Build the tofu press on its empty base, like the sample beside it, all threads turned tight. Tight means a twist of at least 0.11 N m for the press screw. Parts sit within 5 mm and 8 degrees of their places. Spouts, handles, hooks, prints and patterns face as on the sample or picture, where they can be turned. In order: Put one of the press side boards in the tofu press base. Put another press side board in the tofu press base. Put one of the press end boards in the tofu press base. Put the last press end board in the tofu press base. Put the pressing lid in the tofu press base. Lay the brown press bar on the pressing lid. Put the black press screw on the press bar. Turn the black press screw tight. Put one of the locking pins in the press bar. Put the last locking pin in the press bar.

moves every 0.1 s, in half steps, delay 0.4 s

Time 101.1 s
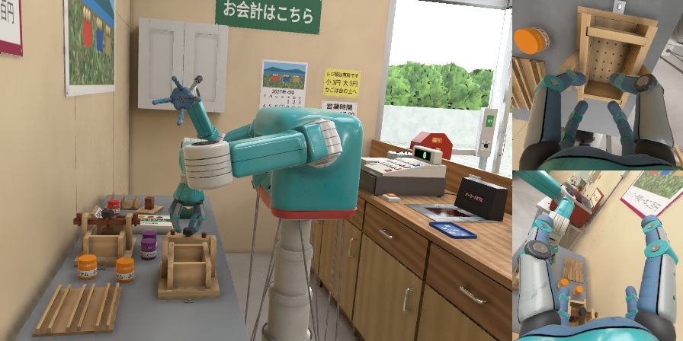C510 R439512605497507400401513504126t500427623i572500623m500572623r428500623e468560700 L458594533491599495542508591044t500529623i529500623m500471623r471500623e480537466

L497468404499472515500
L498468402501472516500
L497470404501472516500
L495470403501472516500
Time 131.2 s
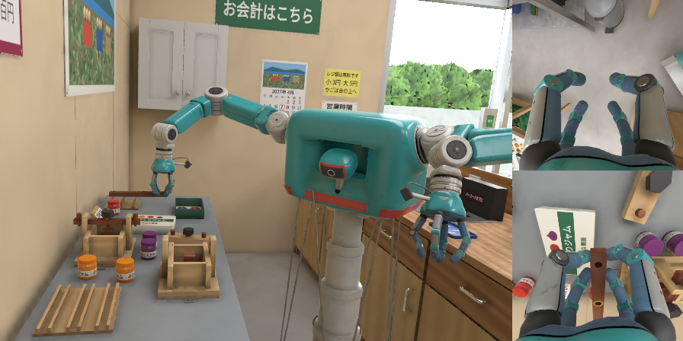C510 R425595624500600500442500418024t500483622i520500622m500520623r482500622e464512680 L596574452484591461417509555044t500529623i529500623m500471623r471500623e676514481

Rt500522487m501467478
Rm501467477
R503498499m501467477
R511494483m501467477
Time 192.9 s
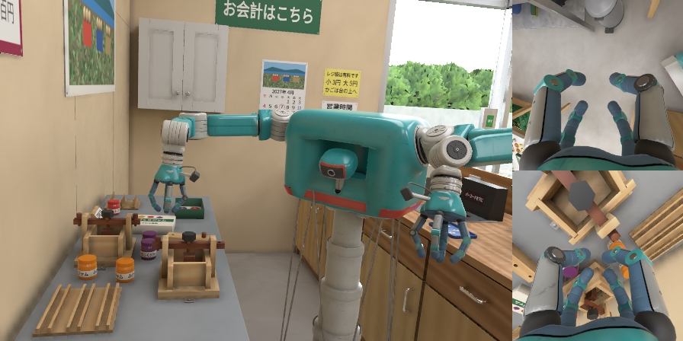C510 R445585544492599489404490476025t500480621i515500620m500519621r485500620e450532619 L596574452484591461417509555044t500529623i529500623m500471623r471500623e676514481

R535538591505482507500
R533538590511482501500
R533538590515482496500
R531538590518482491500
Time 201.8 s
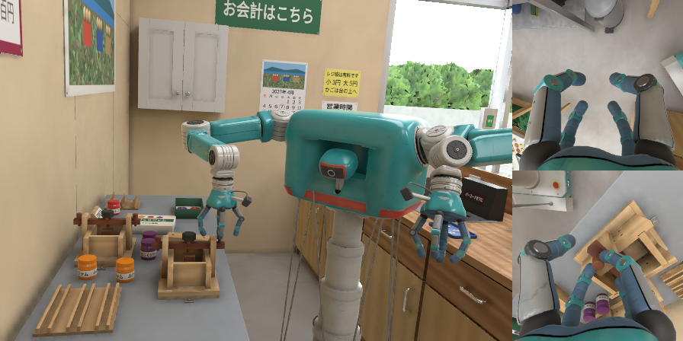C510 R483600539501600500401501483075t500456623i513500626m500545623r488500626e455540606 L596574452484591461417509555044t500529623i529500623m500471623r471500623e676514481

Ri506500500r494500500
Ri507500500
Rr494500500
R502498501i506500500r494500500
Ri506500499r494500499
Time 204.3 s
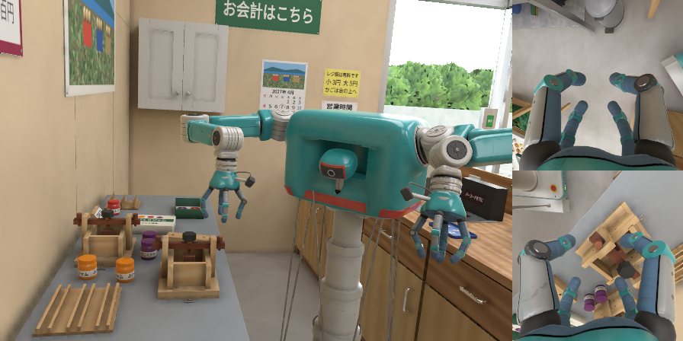C510 R484585541498600492402497483075t500456623i545500623m500545623r455500623e453532610 L596574452484591461417509555044t500529623i529500623m500471623r471500623e676514481

R504490506
hold
hold
hold
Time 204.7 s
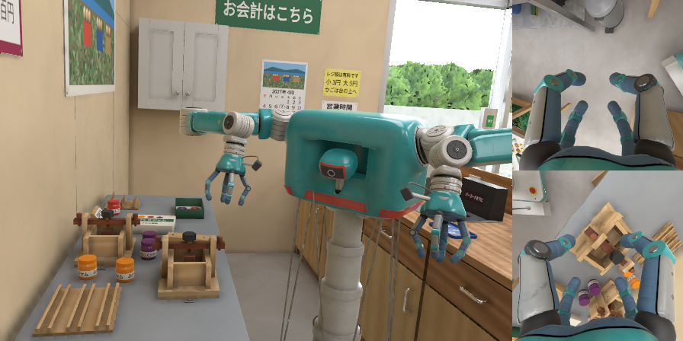C510 R485575544489596476402485485075t500456623i545500623m500545623r455500623e451528617 L597574452484591461417509555044t500529623i529500623m500471623r471500623e676514481

hold
hold
hold
hold
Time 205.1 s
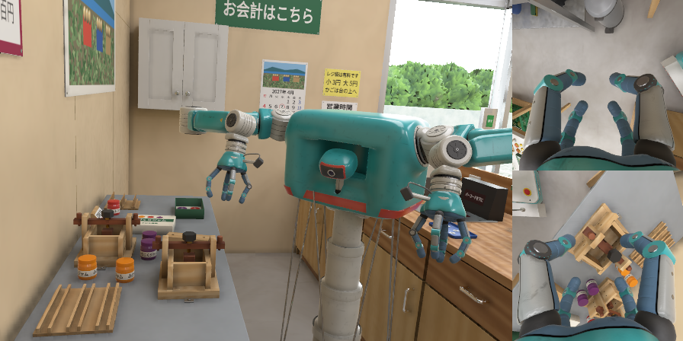C510 R485575544488595473403483485075t500456623i545500623m500545623r455500623e450528618 L596574452484591461417509555044t500529623i529500623m500471623r471500623e676514481

hold
hold
hold
hold
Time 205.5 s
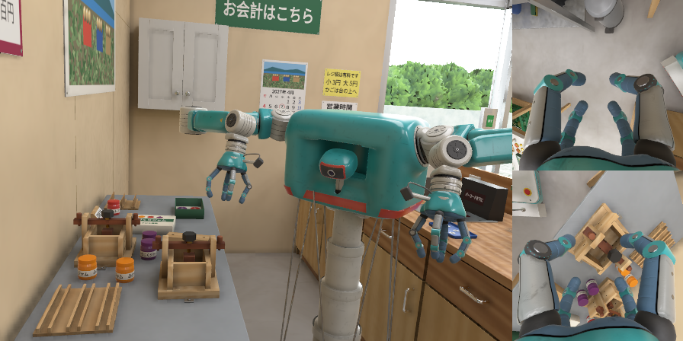C510 R485575544488595473403483485075t500456623i545500623m500545623r455500623e450528618 L596574452484591461417509555044t500529623i529500623m500471623r471500623e676514481

hold
hold
hold
hold
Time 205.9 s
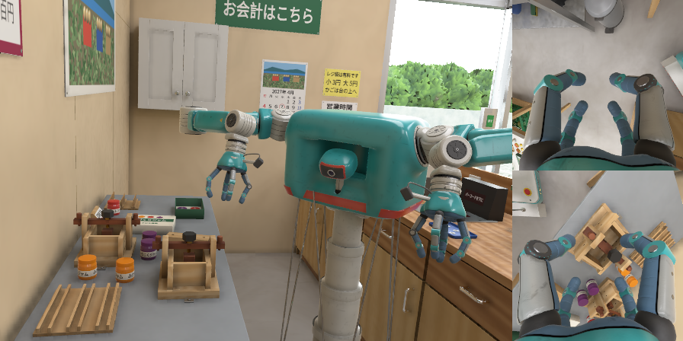C510 R485575544488595473403483485075t500456623i545500623m500545623r455500623e450528618 L596574452484591461417509555044t500529623i529500623m500471623r471500623e676514481

done
